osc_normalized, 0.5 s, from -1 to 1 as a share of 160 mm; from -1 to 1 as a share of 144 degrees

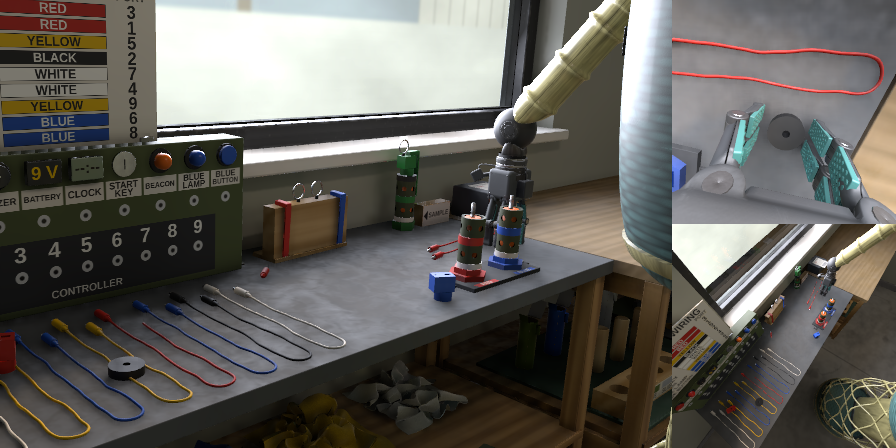R 581 -704 19, 0 1 -100, -21 -98 -1, 60. Base. Camera 5 784 423, 54 -80 -24, -82 -57 5

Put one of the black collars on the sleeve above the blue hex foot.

[-0.002, 0.001, 0.012, 0.000, 0.000, 0.000, -0.07, 0.000, 0.000, 0.000]
